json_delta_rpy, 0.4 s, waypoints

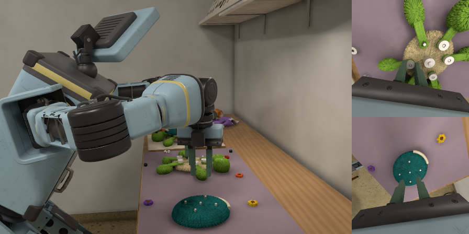R 471 -310 138, 0 0 -100, 95 -30 0, 30. L 484 106 58, -1 0 -100, -21 -98 0, 20. Base. Camera 353 -1102 440, 7 98 -19, 100 -8 -3

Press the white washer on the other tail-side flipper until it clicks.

{"right": {"position": {"x": 0.1, "y": 0.2, "z": 0.1}}, "left": {"position": {"x": 0.0, "y": 0.0, "z": 4.0}, "rotation": {"roll": -0.1, "pitch": -0.1, "yaw": 0.0}, "grip": 0.00}}
